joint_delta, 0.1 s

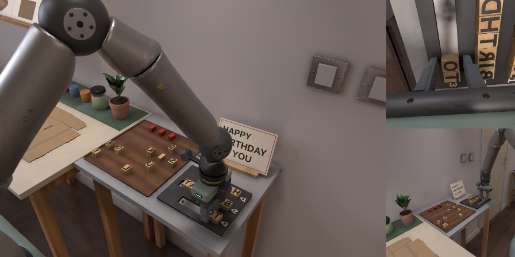R joints 14 37 -16 110 17 35 49, 475 -222 32, 0 0 -100, 100 -1 0, 38. Torso joints 495. Base. Camera 15 -483 645, 68 48 -56, 58 -81 2

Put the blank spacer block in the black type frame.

R497489496500496510503500 B500500500
